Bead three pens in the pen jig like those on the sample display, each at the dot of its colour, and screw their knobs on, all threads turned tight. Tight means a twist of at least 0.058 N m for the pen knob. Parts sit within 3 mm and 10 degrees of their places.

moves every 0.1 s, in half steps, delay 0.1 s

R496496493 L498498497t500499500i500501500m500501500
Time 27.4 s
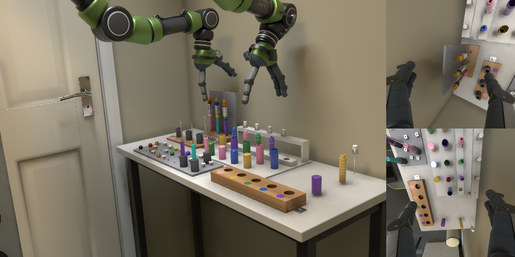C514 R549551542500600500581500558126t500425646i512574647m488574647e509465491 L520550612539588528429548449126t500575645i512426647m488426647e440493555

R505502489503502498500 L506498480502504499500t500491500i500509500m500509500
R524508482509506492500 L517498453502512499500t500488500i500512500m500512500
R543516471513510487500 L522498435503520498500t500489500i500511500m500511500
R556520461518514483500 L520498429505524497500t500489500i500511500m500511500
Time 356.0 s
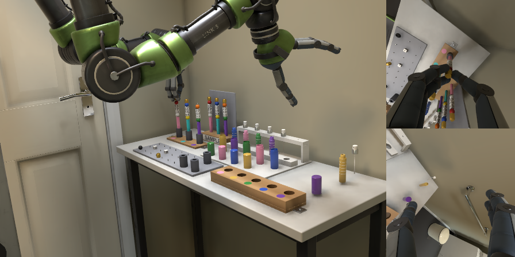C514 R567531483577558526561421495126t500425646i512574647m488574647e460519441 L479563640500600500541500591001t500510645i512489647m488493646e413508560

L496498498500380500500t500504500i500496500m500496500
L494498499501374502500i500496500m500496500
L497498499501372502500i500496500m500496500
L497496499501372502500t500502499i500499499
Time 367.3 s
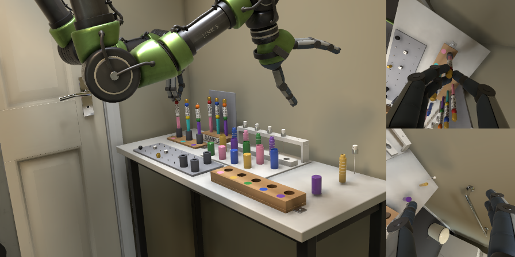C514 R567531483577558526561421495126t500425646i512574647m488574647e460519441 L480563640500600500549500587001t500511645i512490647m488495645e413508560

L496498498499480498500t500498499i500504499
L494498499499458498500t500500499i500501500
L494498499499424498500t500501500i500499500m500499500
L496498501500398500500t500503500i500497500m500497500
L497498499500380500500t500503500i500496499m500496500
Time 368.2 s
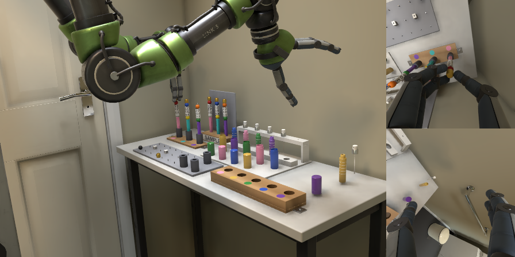C514 R567531483577558526561421495126t500425646i512574647m488574647e460519441 L479564639501600499457501590009t500515645i512485646m488492645e424501565

L496496498501370502500
L496496498500372500500t500501501m500496501
L495496496500378500500
L495496496498412501500
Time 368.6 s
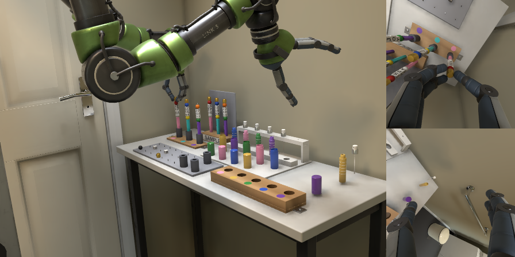C514 R567531483577558526561421495126t500425646i512574647m488574647e460519441 L479564639501600500408501538012t500515645i512485647m488487646e434488575

L495496496499450503500
hold
hold
hold
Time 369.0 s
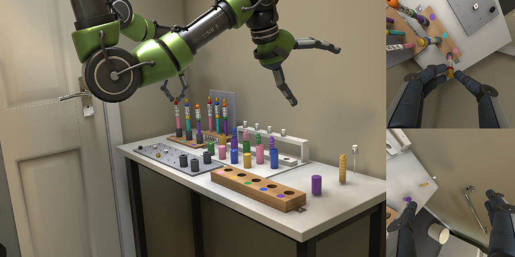C514 R567531483577558526561421495126t500425646i512574647m488574647e460519441 L478563639500600500400500509013t500516646i512485647m488486646e437483579

hold
L496498498499502498500t500494500i500506500m500504501
L495498496499504498500
L495498496500506500500t500494500i500506500m500505500
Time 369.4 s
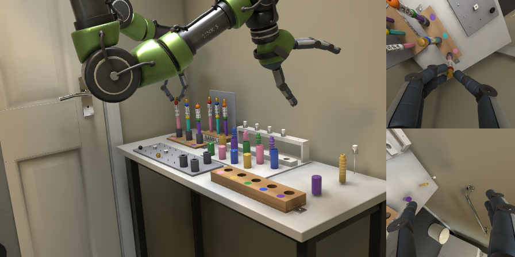C514 R567531483577558526561421495126t500425646i512574647m488574647e460519441 L478563639500600500400500510007t500512646i512488647m488488647e436483579

L495498496500510500500t500499499i500501499m500506499
L499496498502532499500m500506499
L500498500502560499500t500500499i500500499m500506499
L501498502502596499500t500495499i500504499m500502499
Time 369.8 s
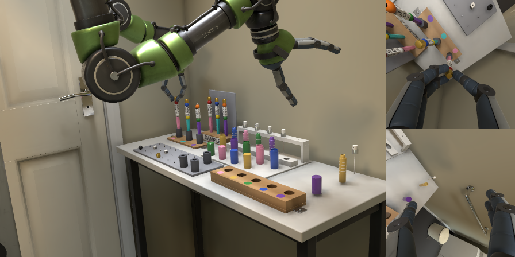C514 R567531483577558526561421495126t500425646i512574647m488574647e460519441 L478563639500600500402500519005t500512646i512488647m488492647e435485578

L501498502500624500500t500491497i500507498m500502498
L501498502500642500500
L500498500503650501500i500508497m500503498
L500498500503652501500t500493497m500505498
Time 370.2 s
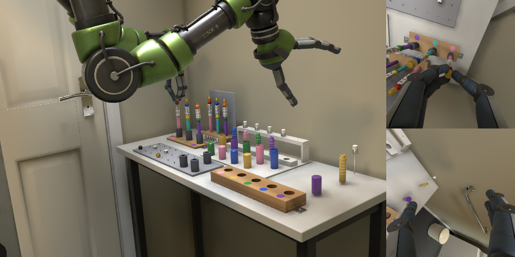C514 R567531483577558526561421495126t500425646i512574647m488574647e460519441 L479564639501600499444502583001t500509645i512489647m488493646e425499566

L500498500502652499500t500492497i500509497
L500498500502650499500
L500496500503642498500
L500496500505604497500m500503499
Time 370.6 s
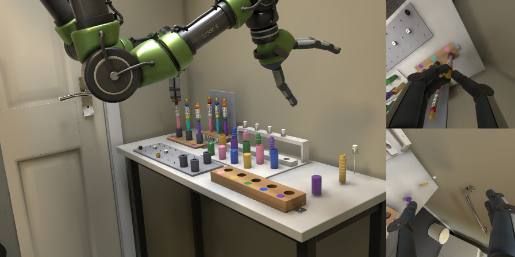C514 R567531483577558526561421495126t500425646i512574647m488574647e460519441 L479564639499600499525502597000t500509645i512489647m488494645e415507560

hold
L500498500501522497500
hold
hold
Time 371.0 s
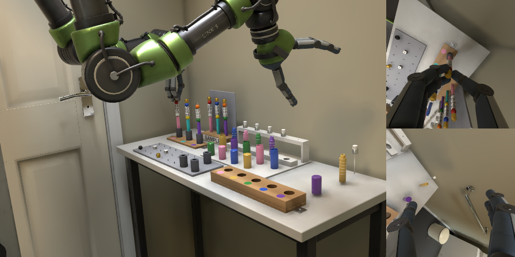C514 R567531483577558526561421495126t500425646i512574647m488574647e460519441 L480563640500600500549500587000t500509645i512489647m488494646e413508560

Li500510496
L497498499500492500500t500496498i500506498m500502499
L496498498500474500500t500499500i500501500m500501500
L496498498500446500500t500501500i500498500m500499500
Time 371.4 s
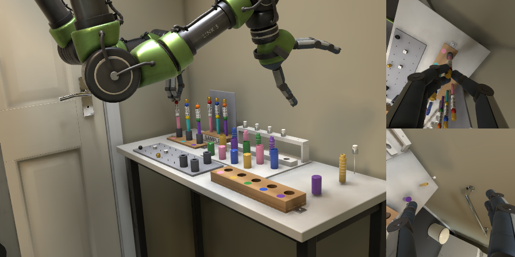C514 R567531483577558526561421495126t500425646i512574647m488574647e460519441 L479563640500600500545500589001t500510645i512489647m488494646e413508560

L496498498500414500500t500502500i500497500m500497500
L496498498500390500500t500504500i500496500m500496500
L496498498501378502500i500496500m500496500
L496498501501372502500t500503500m500496500
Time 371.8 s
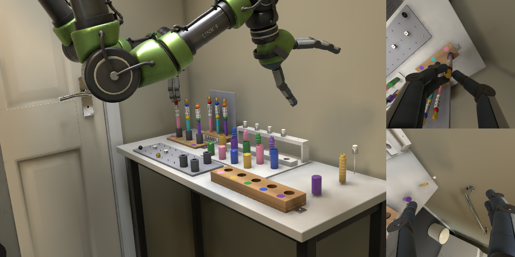C514 R567531483577558526561421495126t500425646i512574647m488574647e460519441 L479564639501600499493501600008t500513646i512485647m488490646e418506561

L497496499501370502500i500500499
L496496501501370502500t500502500m500497501
L496496498501372502500
L496496498501372502500
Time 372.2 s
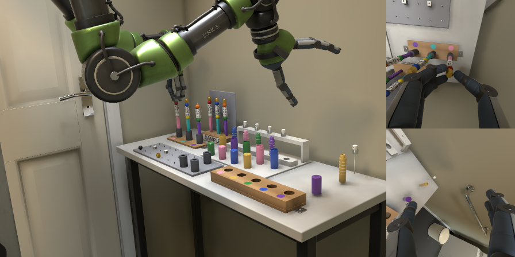C514 R567531483577558526561421495126t500425646i512574647m488574647e460519441 L478564639501600500429501570012t500515646i512485646m488487646e428497568

L497496495500372500500m500499500
L495496496500388500500
L493496497498426501500
hold
